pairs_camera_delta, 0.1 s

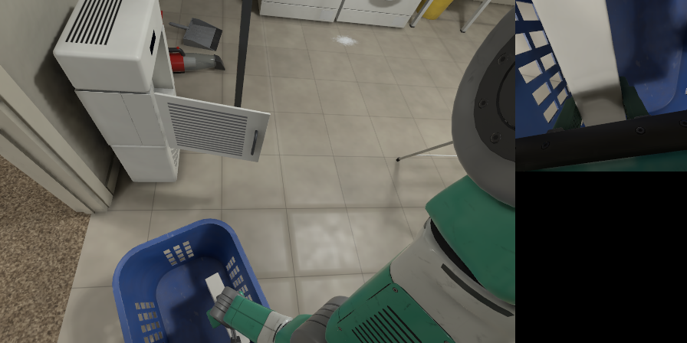R -98 440 817, -14 49 86, -86 37 -35, 45. Base. Camera 1128, 13 -49 -86

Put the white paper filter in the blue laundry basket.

position x=+0 y=+4 z=+4 rotation rx=-0.2 ry=+0.0 rz=-0.1 grip=-10 | base forward=+0 left=+0 turn_left=+0.0
